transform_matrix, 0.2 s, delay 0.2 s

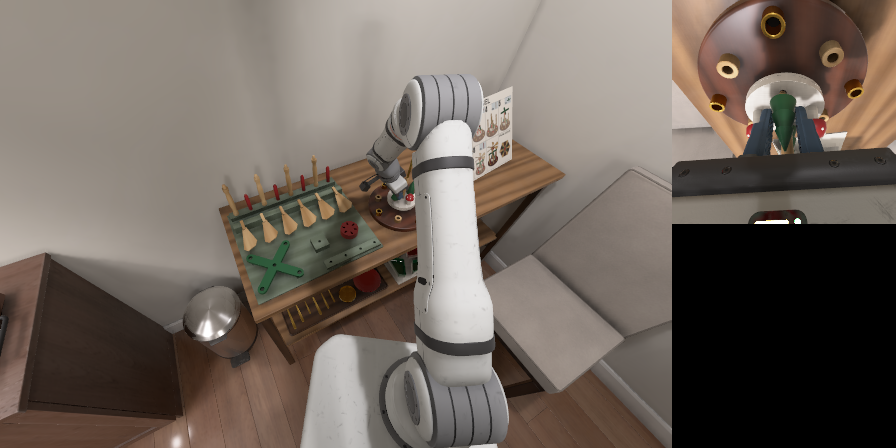R 681 25 95, 26 -35 -90, 81 58 0, 24. Camera -2 159 776, 61 7 -79, 12 -99 0
matrix: -0.525 0.811 0.257 0.681 0.731 0.585 -0.351 0.025 -0.435 0.004 -0.900 0.095; gripper: 0.024

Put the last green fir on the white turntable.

matrix: -0.525 0.812 0.257 0.681 0.732 0.584 -0.351 0.025 -0.435 0.004 -0.900 0.086; gripper: 0.020
